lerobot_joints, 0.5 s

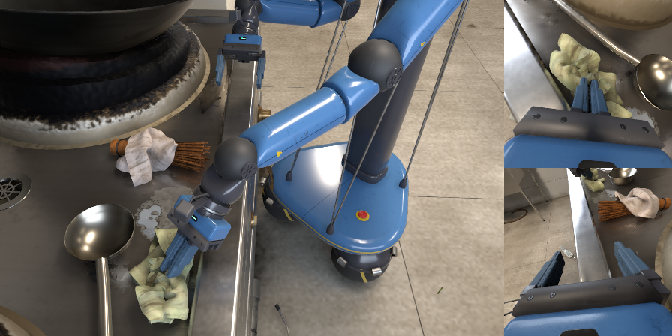R joints 18 -27 132 51 -72 120, 403 -149 838, 66 56 -50, 65 -76 0, 94. L joints -6 43 42 -6 -41 -165, 819 151 783, 70 0 -71, 7 -99 7, 8. Torso joints 581. Camera 944 500 1379, -47 -52 -71, -74 67 0
{"right_j1.pos": 18.3, "right_j2.pos": -26.7, "right_j3.pos": 131.5, "right_j4.pos": 51.0, "right_j5.pos": -72.3, "right_j6.pos": 119.6, "right_grip.pos": 100, "left_j1.pos": -6.2, "left_j2.pos": 42.9, "left_j3.pos": 42.3, "left_j4.pos": -6.4, "left_j5.pos": -41.1, "left_j6.pos": -165.0, "left_grip.pos": 8, "t1.pos": 580.5}

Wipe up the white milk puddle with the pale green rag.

{"right_j1.pos": 18.4, "right_j2.pos": -26.6, "right_j3.pos": 131.4, "right_j4.pos": 51.1, "right_j5.pos": -72.4, "right_j6.pos": 119.6, "right_grip.pos": 100, "left_j1.pos": -12.2, "left_j2.pos": 42.9, "left_j3.pos": 41.3, "left_j4.pos": -24.3, "left_j5.pos": -43.6, "left_j6.pos": -139.0, "left_grip.pos": 5, "t1.pos": 580.3}
